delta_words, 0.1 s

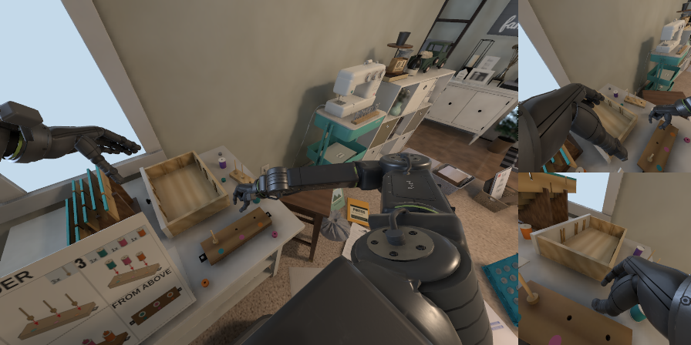R -72 510 360, -35 90 -25, -59 -1 81, 15, tips 13 20 104, 13 59 106, 5 37 62, -8 33 56, -18 33 50. L -270 233 273, 49 87 9, 18 0 -98, 81, tips 13 10 103, 18 -89 104, 3 -90 105, -11 -90 102, -24 -88 86. Base. Head -34 44. Camera 606, 0 70 72, 100 0 0

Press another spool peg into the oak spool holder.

R right 23 up 7 away 57 cw 8 close 1t500500500i500500500m500500500r500500500l500500500 L right 0i500500500m500500500 B500500500
